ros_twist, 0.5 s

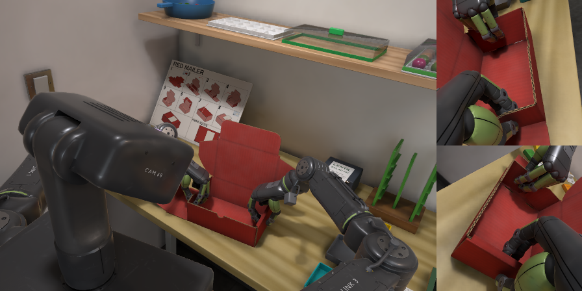R 559 -103 45, 1 0 -100, 10 99 0, 16, tips 14 27 124, 23 58 123, 6 59 123, -10 43 54, -22 41 51. L 545 106 39, -18 -3 -98, -26 96 2, 0, tips 12 -40 123, 23 -50 124, 6 -53 125, -11 -43 56, -22 -42 51. Base. Camera -199 -249 715, 81 31 -50, 39 -92 6

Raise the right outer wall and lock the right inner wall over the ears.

right_twist: {linear: {x: 0.000, y: 0.001, z: 0.003}, angular: {x: 0.00, y: 0.00, z: 0.00}}
right_gripper: {position: 0.018}
right_thumb: {thumb_x: 0.000, thumb_y: 0.000, thumb_z: 0.000}
right_index: {index_x: 0.000, index_y: 0.005, index_z: 0.002}
right_middle: {middle_x: 0.000, middle_y: 0.001, middle_z: 0.002}
right_ring: {ring_x: 0.000, ring_y: -0.001, ring_z: 0.007}
right_little: {little_x: 0.001, little_y: -0.002, little_z: 0.004}
left_twist: {linear: {x: -0.001, y: 0.000, z: 0.000}, angular: {x: 0.00, y: 0.00, z: 0.00}}
left_gripper: {position: 0.000}
left_thumb: {thumb_x: 0.000, thumb_y: 0.000, thumb_z: 0.000}
left_index: {index_x: 0.000, index_y: 0.000, index_z: 0.000}
left_middle: {middle_x: 0.000, middle_y: 0.000, middle_z: 0.000}
left_ring: {ring_x: 0.000, ring_y: 0.000, ring_z: 0.000}
left_little: {little_x: 0.000, little_y: 0.000, little_z: 0.000}
cmd_vel: {linear: {x: 0.000, y: 0.000}, angular: {z: 0.000}}
